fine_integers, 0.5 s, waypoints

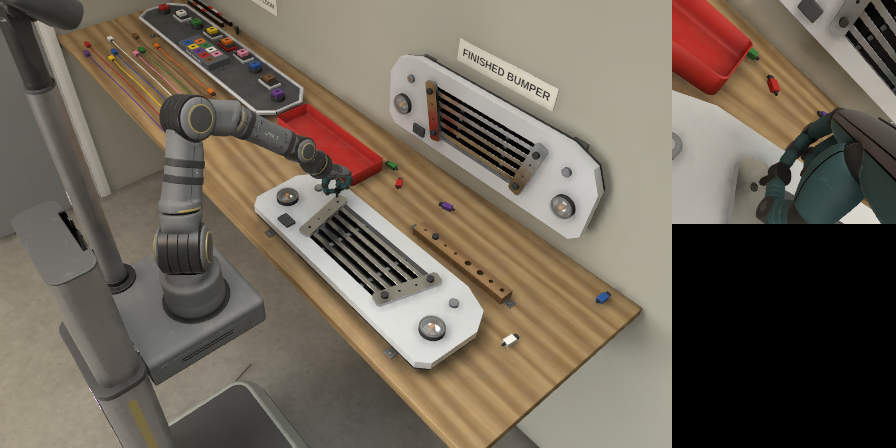R 524 79 93, 0 0 -100, 97 -25 0, 6, tips 15 25 90, 15 51 91, 5 38 53. Base. Camera -222 -863 1162, 44 56 -70, 79 -62 0
52360,7899,9260,-24800,-19265,-77,648,1483,2534,8991,1548,5114,9141,535,3770,5290,0,0,0

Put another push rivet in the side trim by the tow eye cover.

52458,7779,8314,-24798,-19273,-75,0,1552,3309,8637,1694,4215,8648,537,3773,5280,1,13,0
